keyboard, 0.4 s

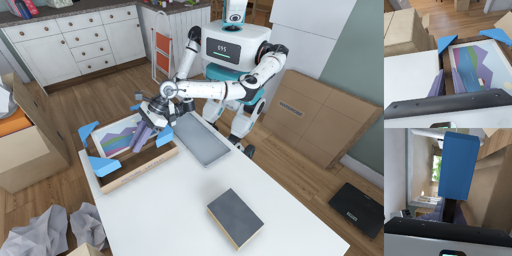R -245 566 596, -82 -1 -58, -1 100 0, 20. L -238 547 467, -55 75 -37, -57 -1 82, 25. Base. Camera 675, -2 70 72, 100 3 0

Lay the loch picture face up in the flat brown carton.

R> a1 f6 w1 k3 l2 x20 L> a2 r1 w2 k3 l2 x25
